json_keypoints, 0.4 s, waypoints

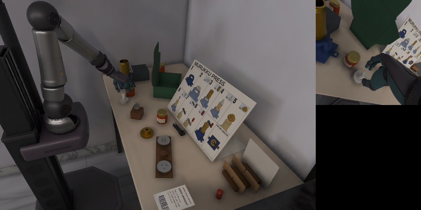R 370 208 80, 0 0 -100, 99 -17 0, 34, tips 15 22 124, 24 71 125, 6 71 125, -10 40 66, -21 39 60. Base. Camera 213 -826 731, 27 76 -59, 94 -33 1
{"arm": {"points": [369.5, 207.6, 200.1, 343.1, 212.5, 80.1, 396.4, 203.3, 80.2], "thumb": [15.3, 22.1, 124.2], "index": [23.8, 71.4, 125.4], "middle": [6.3, 71.0, 125.2], "ring": [-9.7, 40.2, 66.1], "little": [-21.4, 38.9, 59.7]}, "base": [0.0, 0.0, 0.000]}

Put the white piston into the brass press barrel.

{"arm": {"points": [369.4, 206.6, 185.0, 342.0, 211.7, 65.2, 395.1, 202.5, 64.8], "thumb": [15.4, 22.0, 124.2], "index": [24.0, 70.6, 125.5], "middle": [6.2, 71.2, 125.2], "ring": [-9.8, 40.2, 65.8], "little": [-21.1, 38.9, 59.2]}, "base": [0.1, 0.0, 0.000]}
